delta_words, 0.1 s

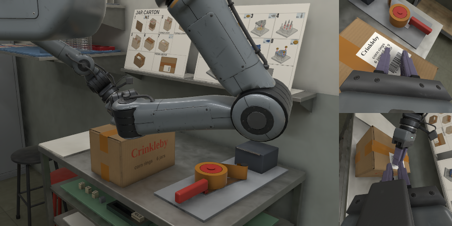R -135 268 965, -15 37 92, 37 -84 40, 15. L -105 341 1097, 69 69 -23, -32 0 -95, 28. Base. Camera 525, 0 26 97, 100 -1 0

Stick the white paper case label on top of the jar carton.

R right 7 up 8 near 12 tipaway 0 open 40 L left 12 up 38 away 2 tipaway 0 open 40 B500500500
